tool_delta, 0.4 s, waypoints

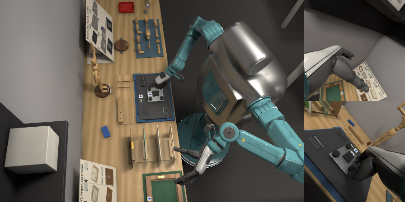R 97 1525 861, 2 100 1, -96 2 -29, 10, tips 15 29 124, 15 64 125, 7 44 63. L 119 982 224, -87 49 4, -1 -11 99, 96, tips 15 12 123, 21 -106 124, 4 -106 125. Base. Camera 1591, 2 90 44, 100 -3 0

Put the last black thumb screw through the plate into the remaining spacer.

R500500510500500500490t501512497i502487496m500500500 L500500499500500500500 B500500500
